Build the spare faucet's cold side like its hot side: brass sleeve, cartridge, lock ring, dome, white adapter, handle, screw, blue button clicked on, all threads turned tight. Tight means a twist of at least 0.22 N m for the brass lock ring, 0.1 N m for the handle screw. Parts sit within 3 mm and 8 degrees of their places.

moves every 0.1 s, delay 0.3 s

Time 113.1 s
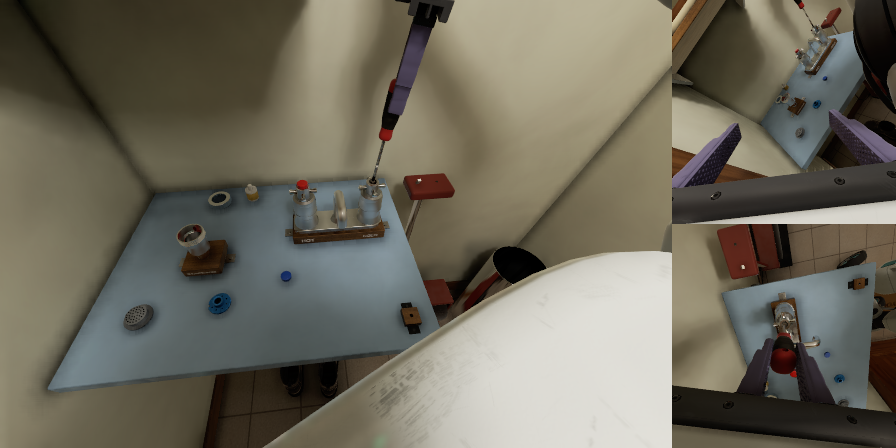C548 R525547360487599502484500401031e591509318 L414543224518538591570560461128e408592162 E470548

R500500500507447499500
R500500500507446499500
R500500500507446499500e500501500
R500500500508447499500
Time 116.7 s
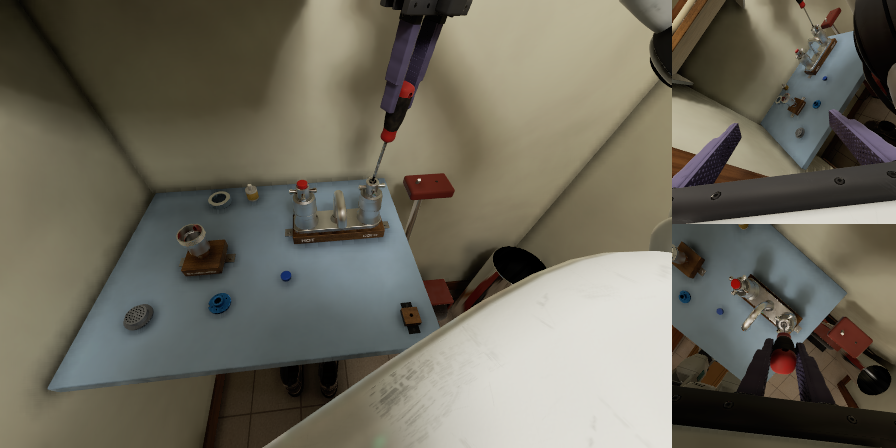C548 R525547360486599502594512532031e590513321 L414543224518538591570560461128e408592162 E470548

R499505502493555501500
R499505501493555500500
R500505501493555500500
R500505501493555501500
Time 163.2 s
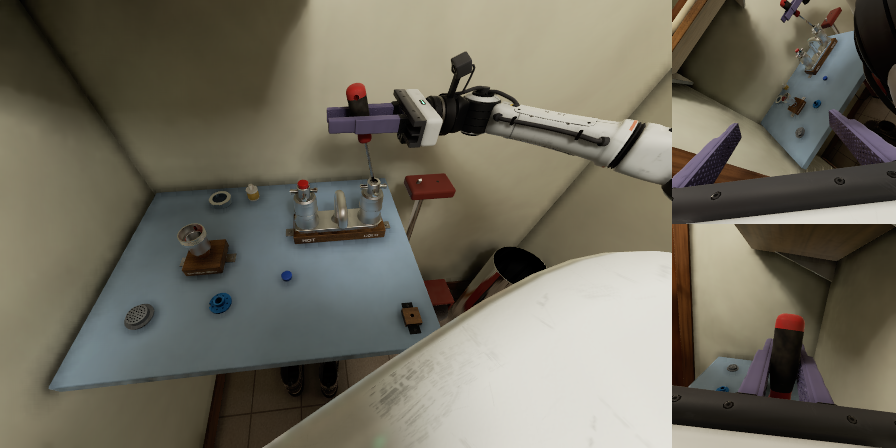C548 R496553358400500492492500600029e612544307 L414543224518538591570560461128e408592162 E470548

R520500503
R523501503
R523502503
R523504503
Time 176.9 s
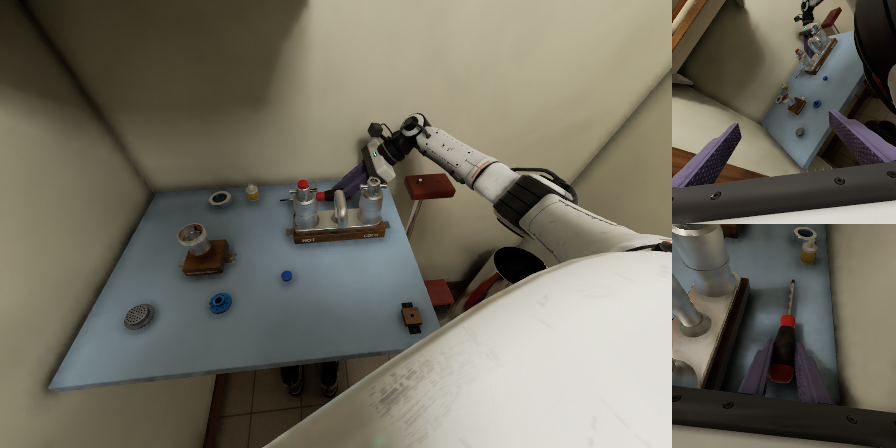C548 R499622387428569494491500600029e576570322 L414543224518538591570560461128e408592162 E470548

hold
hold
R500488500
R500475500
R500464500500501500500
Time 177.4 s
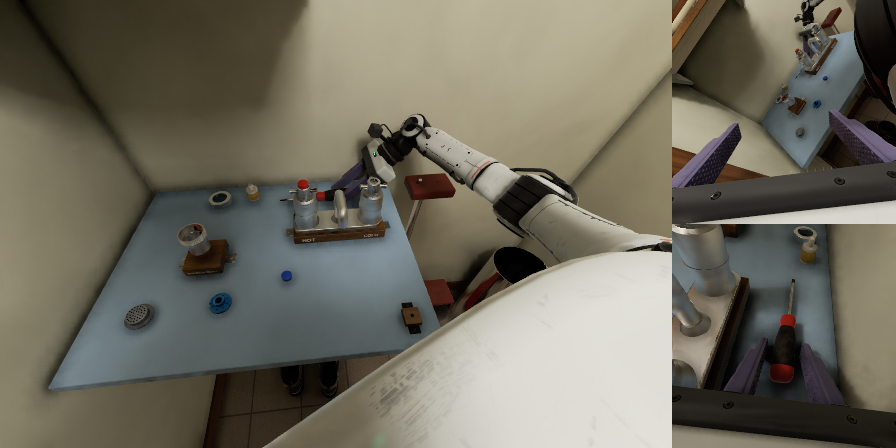C548 R499622387428569493491500600047e576570322 L414543224518538591570560461128e408592162 E470548

R499458498
R496455490499503500500
R493457480498505500500
R492462471498506500500
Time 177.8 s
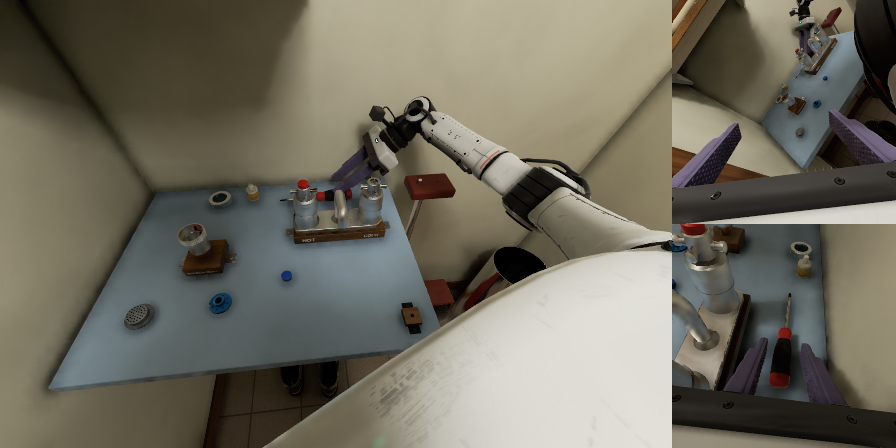C548 R499607386428569494492500600047e580565323 L414543224518538591570560461128e408592162 E470548

R491466466498506501500
R491469462499505501500
R491473460499505501500
R491480457499506501500
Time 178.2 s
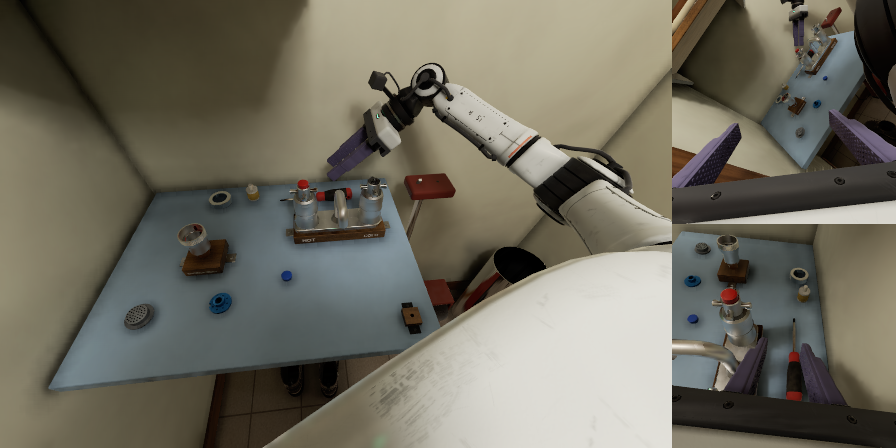C548 R496590375428570500502502600047e591561319 L414543224518538591570560461128e408592162 E470548

R491486455499507501500
R490495453499507501500
R489504454499507502500
R487515457499507501500
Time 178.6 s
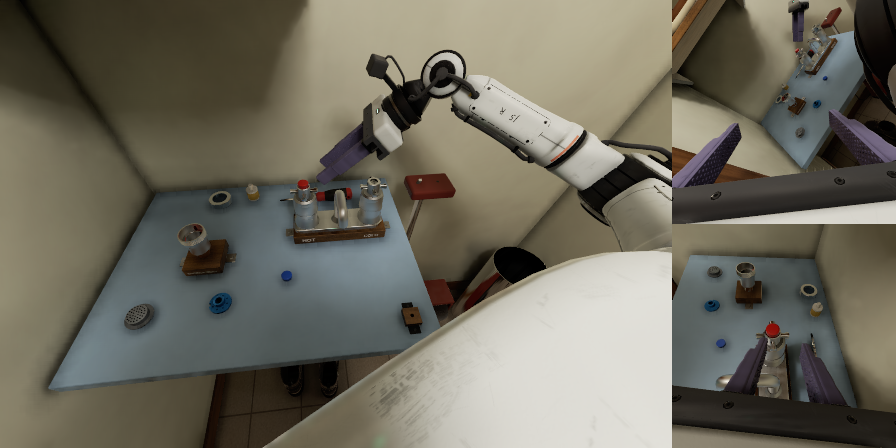C548 R491580356428569507512502599047e601556314 L414543224518538591570560461128e408592162 E470548

R485524461500506501500
R483530466500505501500
R482534470500505501500
R482537475501505501500
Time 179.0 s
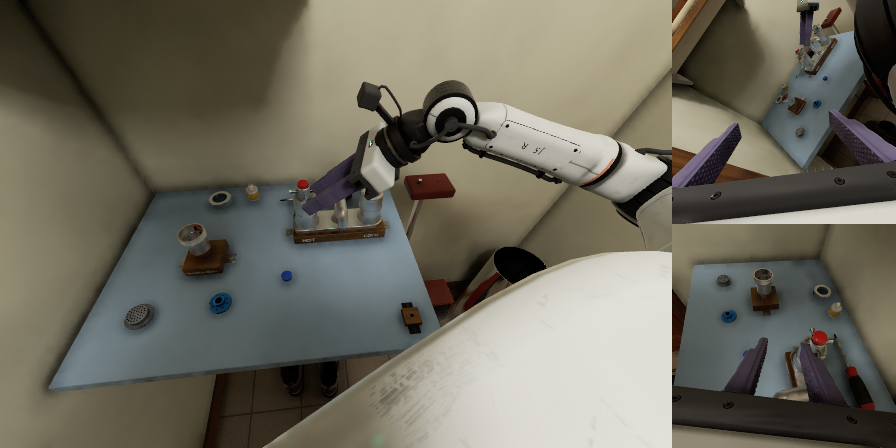C548 R486586337428568515523502597047e606555310 L414543224518538591570560461128e408592162 E470548

R482539479501505501500
R485537485501504501500
R489532490502503501500
R493526495
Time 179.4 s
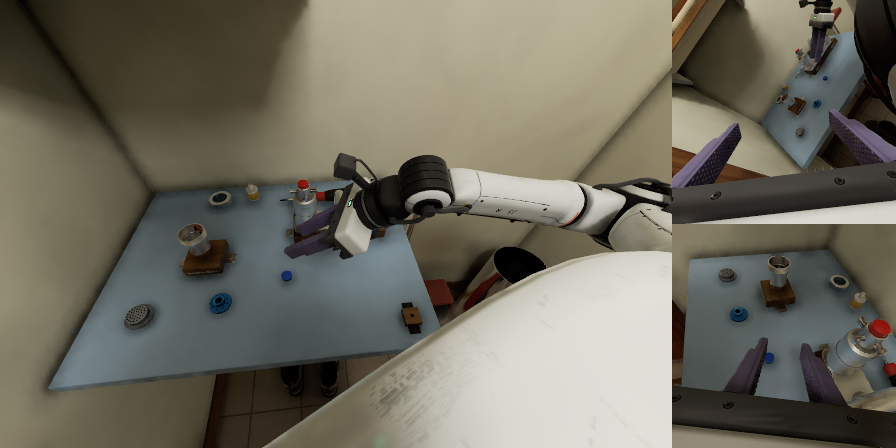C548 R476605324429567522531502595047e600568309 L414543224518538591570560461128e408592162 E470548

R497519498501501500500
R499511500
hold
hold
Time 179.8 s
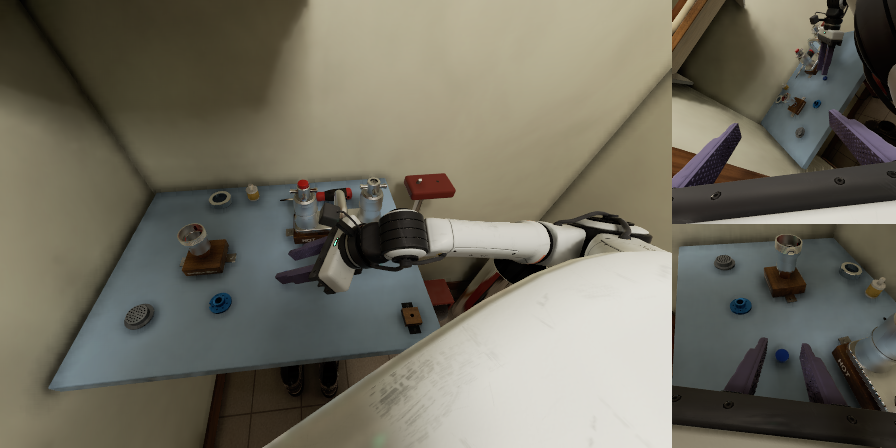C548 R474615322429566525533500594047e597577305 L414543224518538591570560461128e408592162 E470548

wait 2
R495505502500501500500
R491511504500501500463
R493513503
R497511500
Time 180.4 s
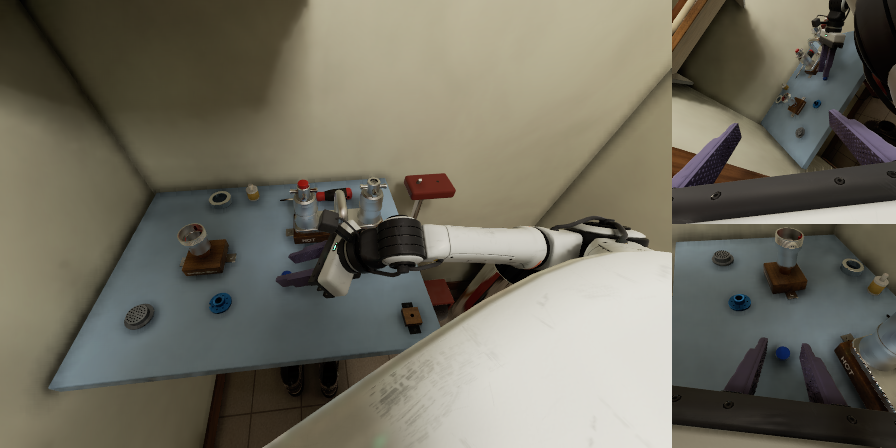C548 R473615323429565525533500594047e596579305 L414543224518538591570560461128e408592162 E470548

R500506499
hold
hold
hold
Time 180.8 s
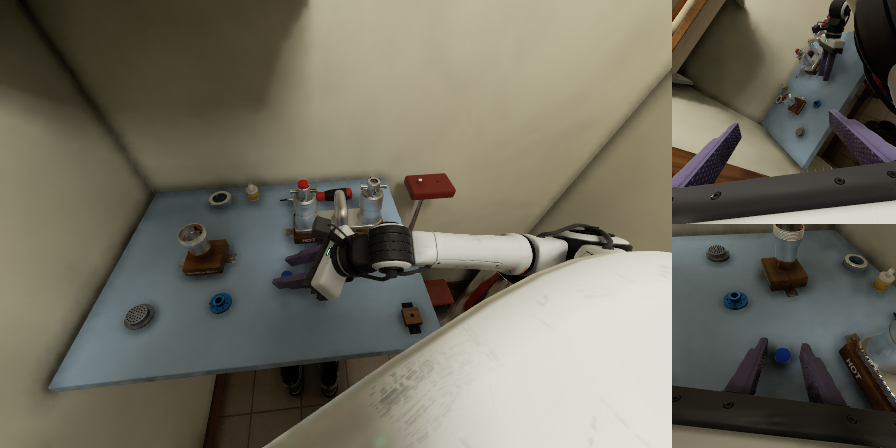C548 R471621324429566525534500594027e594582304 L414543224518538591570560461128e408592162 E470548

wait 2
R500489501
R501476503500501499500
R505466508501502498500
R510460513501502499500
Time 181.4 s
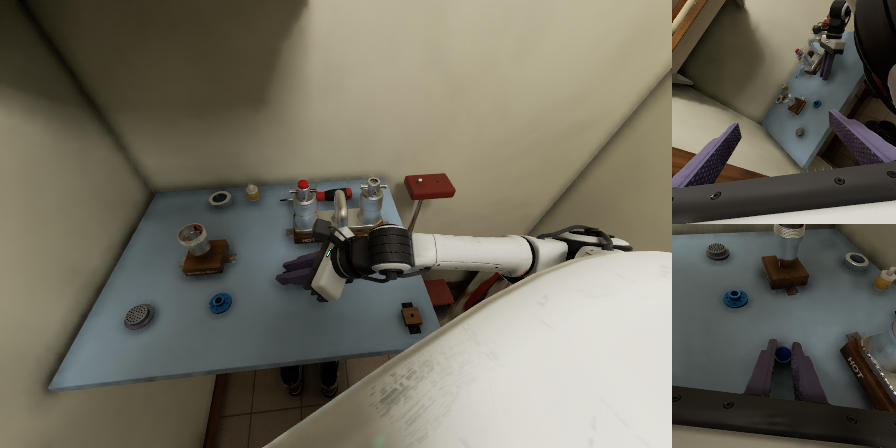C548 R471619324429565525534500594021e594581304 L414543224518538591570560461128e408592162 E470548

R515458518500502499500
R518458522500502499500
R520460525500502499500
R523463526500502499500
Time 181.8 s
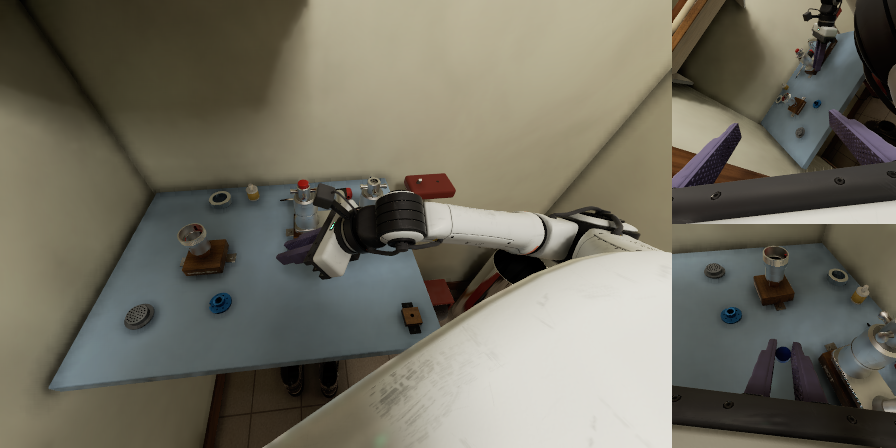C548 R475602329431567528537499593021e595573310 L414543224518538591570560461128e408592162 E470548

R527466526
R530469526500501500500
R533472526
R536476526
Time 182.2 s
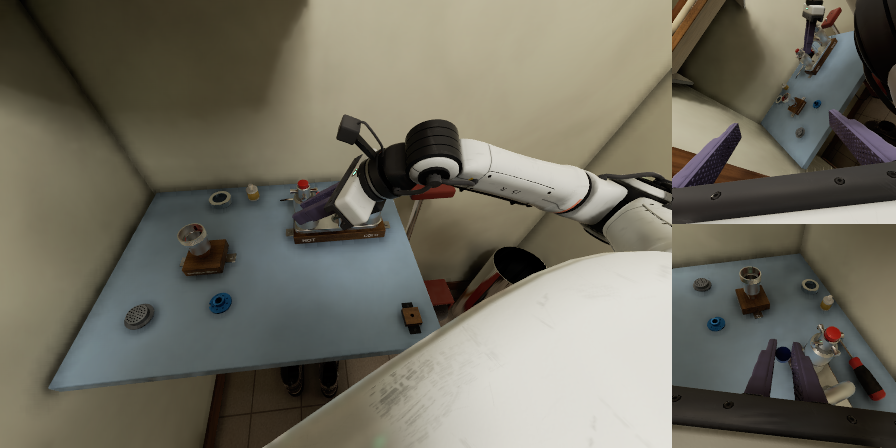C548 R486585340433568530539498592021e603559311 L414543224518538591570560461128e408592162 E470548

R539480525
R540484523500500501500
R537488520
R532492518499500501500
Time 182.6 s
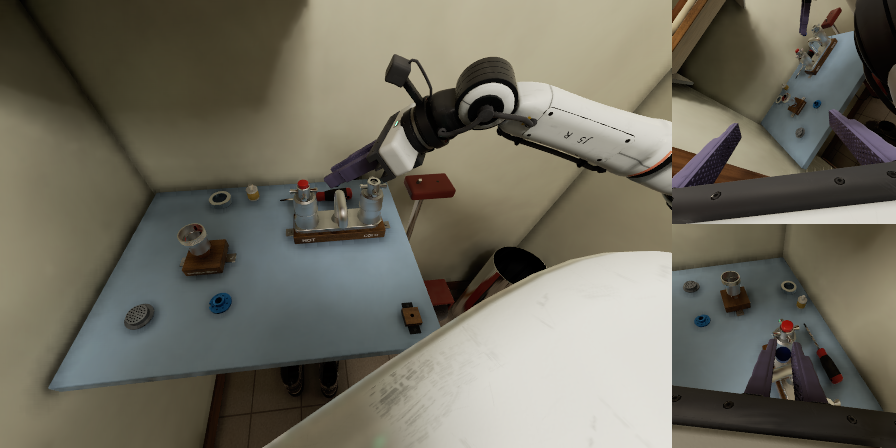C548 R502574352433567530540498592021e616542302 L414543224518538591570560461128e408592162 E470548

R525497514499499501500
R517500509500498501500
R509501505500499501500
hold
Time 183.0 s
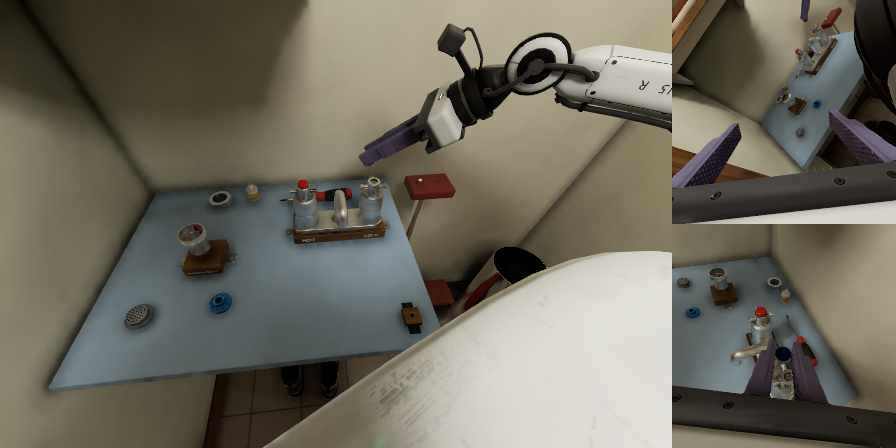C548 R517570360431566529539500592021e621525292 L414543224518538591570560461128e408592162 E470548

hold
hold
hold
R500510499
R500520499
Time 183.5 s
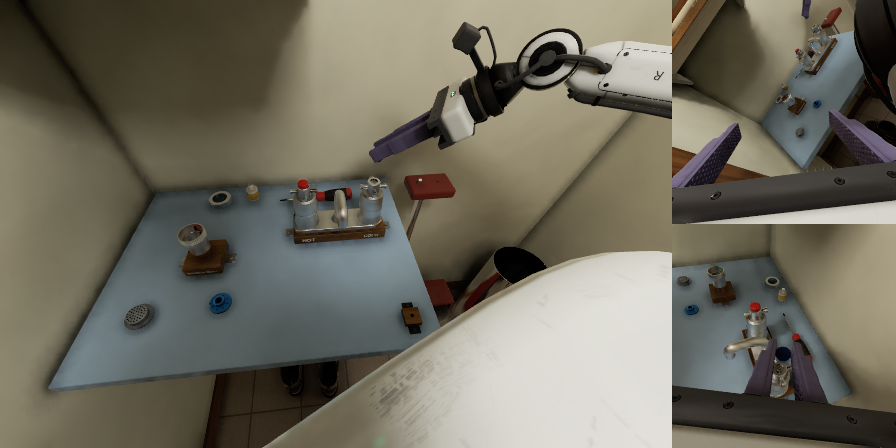C548 R519570361430566529538500592021e622524291 L414543224518538591570560461128e408592162 E470548

R500522500
R500519500
R500516500
R500512500
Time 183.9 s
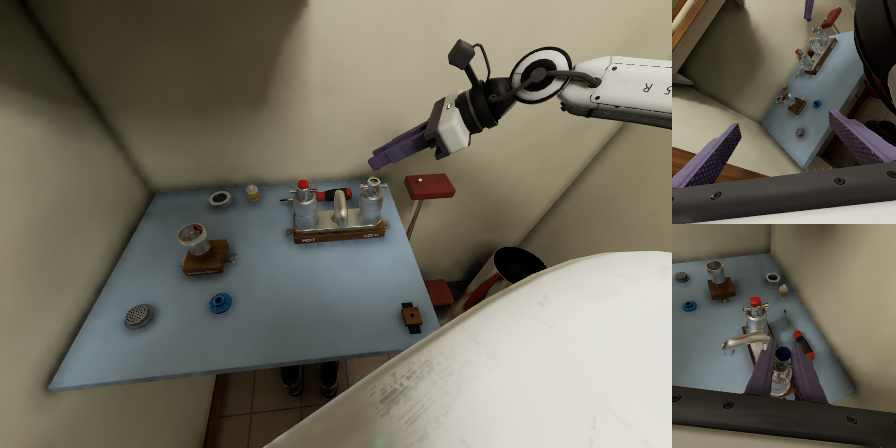C548 R519577361430566529538500592021e622525291 L414543224518538591570560461128e408592162 E470548

R500509500
R500507500
R500506500
R500506500
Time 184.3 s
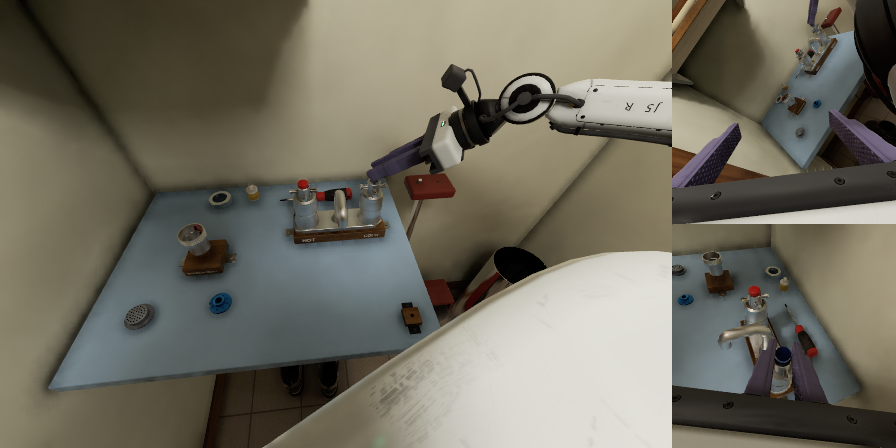C548 R519583361430566529538500592021e621526292 L414543224518538591570560461128e408592162 E470548

R499507500499500500500
R498510500
R497513500
R497512500
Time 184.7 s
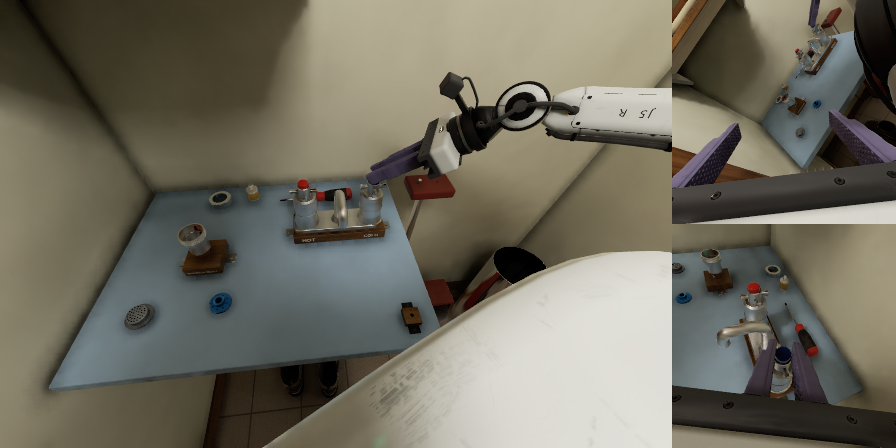C548 R519584361430565529539500592021e621526293 L414543224518538591570560461128e408592162 E470548

R497513500
hold
hold
hold
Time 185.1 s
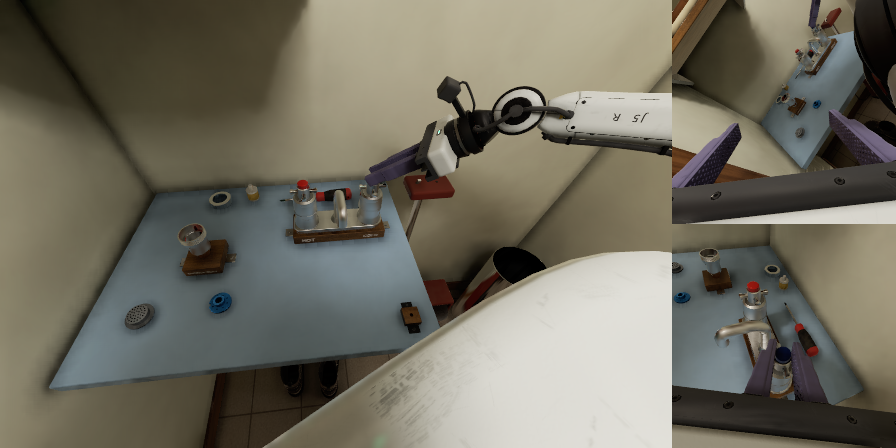C548 R518585362430565530539499592021e621527294 L414543224518538591570560461128e408592163 E470548

R498508500
R499504499
R500501499
R501497498
hold
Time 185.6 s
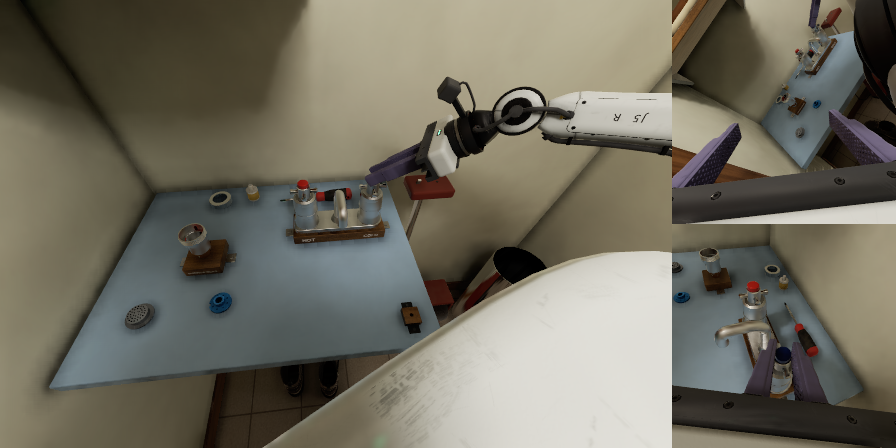C548 R518585362430565530539500592021e621526293 L414543224518538591570560461128e408592162 E470548

hold
hold
hold
R501497498
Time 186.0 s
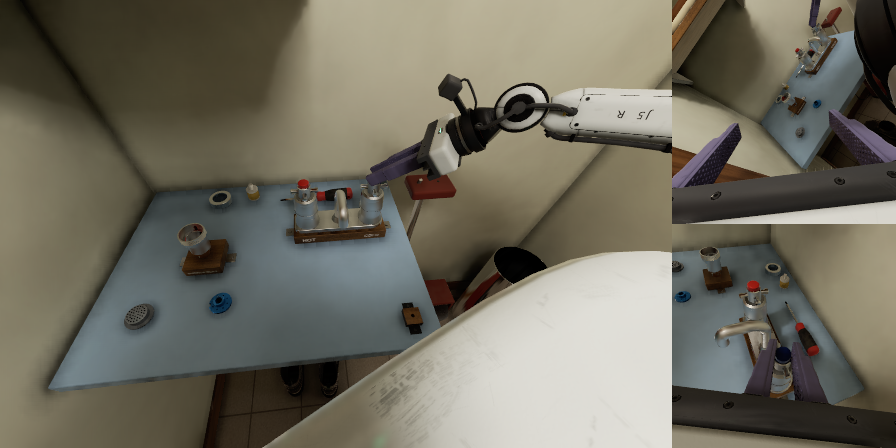C548 R519585361430566529539500592021e621526293 L414543224518538591570560461128e408592162 E470548

hold
R501497498499499500514
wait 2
R501497498500500500500
hold
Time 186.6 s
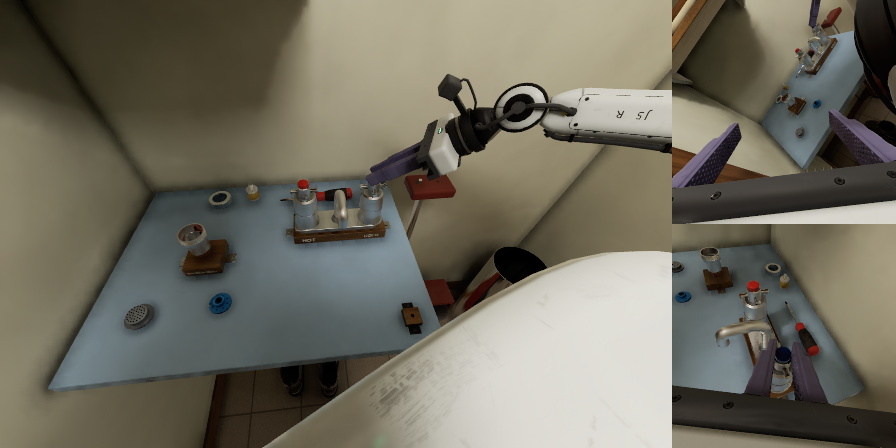C548 R519585361430566528538501592021e621527293 L414543224518538591570560461128e408592162 E470548

hold
hold
hold
hold
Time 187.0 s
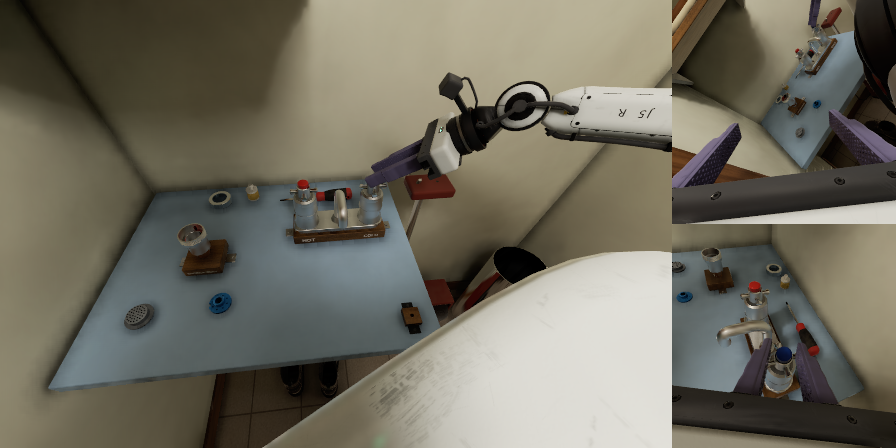C548 R519584361430566529538500592035e621526293 L414543224518538591570560461128e408592162 E470548

R504490498
R511481496
R520479492e507481478
R526481489
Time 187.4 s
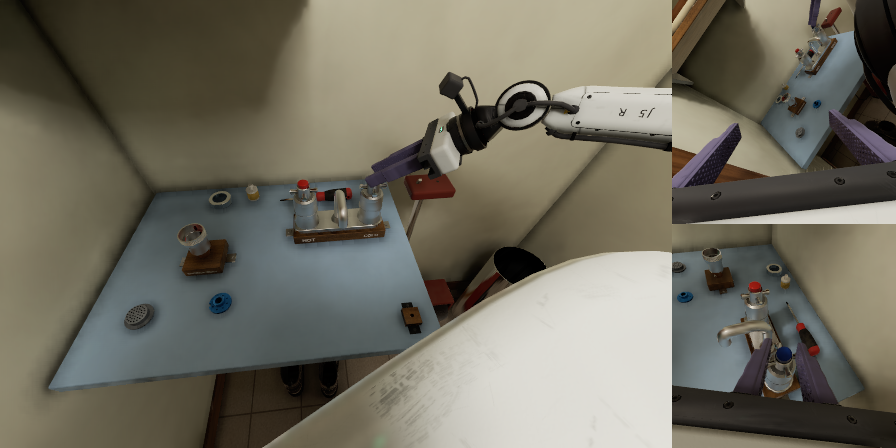C548 R519583360430566528538501593035e622525292 L414543224518538591570560461128e408592162 E470548

R523485491
R517490493
R509495497
R503499499
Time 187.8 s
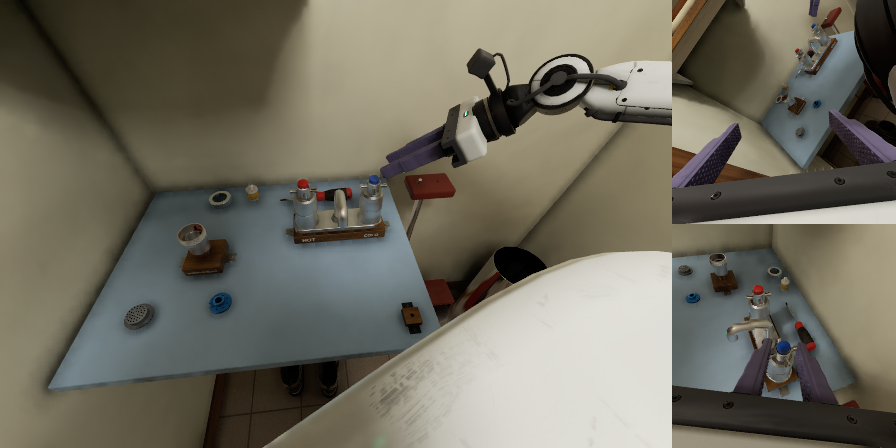C548 R529574357430566529538500592035e624516281 L414542224518538591570560461128e407592162 E470548

hold
hold
hold
hold
